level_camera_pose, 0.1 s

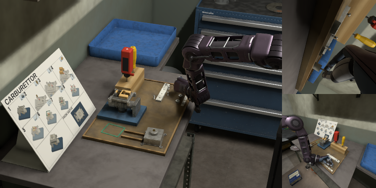R 202 1059 1791, 25 28 93, -96 -1 27, 0, tips 12 33 105, 13 47 106, 5 36 57, -8 34 51, -18 34 47. Base. Camera 2002, 1 53 85, 100 -1 0
R550765698525528593404499527000t500500500i500500500m500500500r500500500l500500500 B500500500

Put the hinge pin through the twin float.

R551765698t502508498i501492497m500500499r500500499l500500499
